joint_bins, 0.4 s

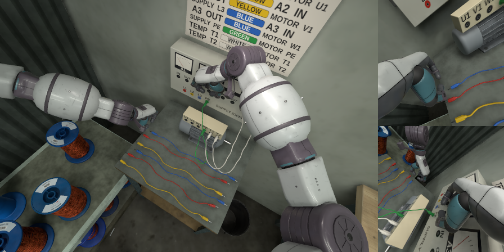R joints 102 24 -72 77 90 -69 -46, 839 31 321, 26 -8 -96, 1 100 -9, 8, tips 24 38 133, 27 78 136, 9 55 93. L joints 113 54 -123 111 38 -48 84, 703 255 72, 0 0 -100, -100 0 0, 7, tips 24 -38 133, 26 -78 135, 9 -54 92. Torso joints 504. Base. Camera 336 -116 879, 49 20 -85, 49 -87 8

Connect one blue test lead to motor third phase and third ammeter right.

128 132 129 135 127 128 134 17 128 128 128 128 128 128 128 128 128 128 128 128 128 128 128 128 16 128 128 128 128 128 128 128 128 128 128 128 128 128
